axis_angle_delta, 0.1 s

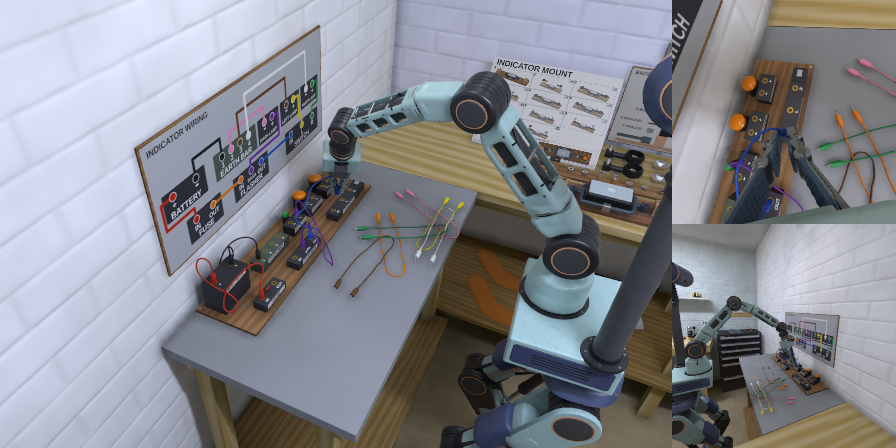R 634 -178 129, 22 -36 -91, -91 -40 -6, 11. Base. Camera 147 967 1009, 31 -71 -63, -92 -40 0

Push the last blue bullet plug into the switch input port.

position: 0.8 0.2 -3.2; rotation: -0.88 -0.26 0.40 6.8; gripper: 0.0
base: 0.0 0.0 0.0
